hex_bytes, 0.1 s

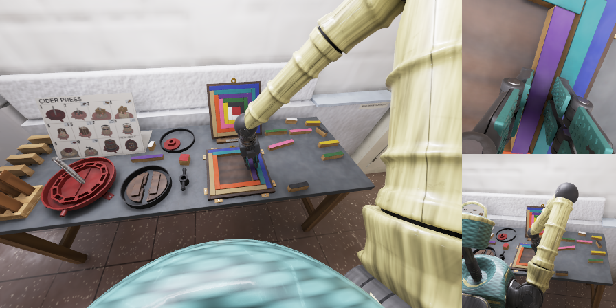R 98 593 495, 18 98 4, 98 -19 12, 25. Base. Camera 1347, 0 73 68, 100 0 0

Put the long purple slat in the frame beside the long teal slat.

7FE811803800800800C6B800800800
